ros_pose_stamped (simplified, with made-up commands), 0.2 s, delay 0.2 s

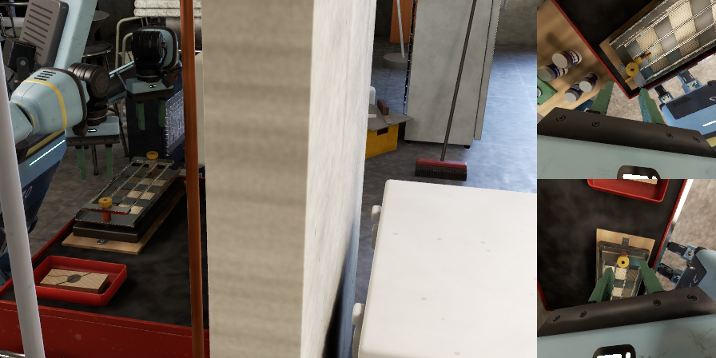R 374 -151 179, 0 0 -100, -91 -41 0, 45. L 372 184 179, 0 -1 -100, -72 -69 1, 45. Base. Camera 1052 -1462 798, -20 89 -40, 98 22 1
right_pose: {position: {x: 0.3739, y: -0.1507, z: 0.1787}, orientation: {x: -0.838, y: 0.545, z: 0.000, w: 0.001}}
right_gripper: {position: 0.0453}
left_pose: {position: {x: 0.3715, y: 0.1843, z: 0.1791}, orientation: {x: 0.919, y: -0.393, z: 0.000, w: 0.003}}
left_gripper: {position: 0.0455}
base: {forward: 0.0000, left: 0.0000, turn_left: 0.000}

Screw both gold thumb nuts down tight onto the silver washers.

right_pose: {position: {x: 0.3683, y: -0.1734, z: 0.2111}, orientation: {x: -0.838, y: 0.546, z: 0.000, w: 0.000}}
left_pose: {position: {x: 0.3658, y: 0.2070, z: 0.2114}, orientation: {x: 0.918, y: -0.397, z: 0.000, w: 0.003}}
